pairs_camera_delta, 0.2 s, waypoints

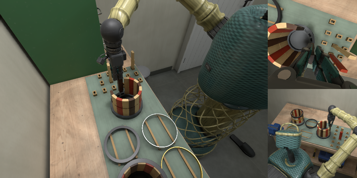R -86 -70 668, -1 65 76, -38 -71 60, 13. Base. Camera 653, 1 -65 -76

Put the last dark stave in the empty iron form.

position x=+1 y=+5 z=+5 rotation rx=+0.0 ry=-0.1 rz=+0.0 grip=-6 | base forward=+0 left=+0 turn_left=+0.0
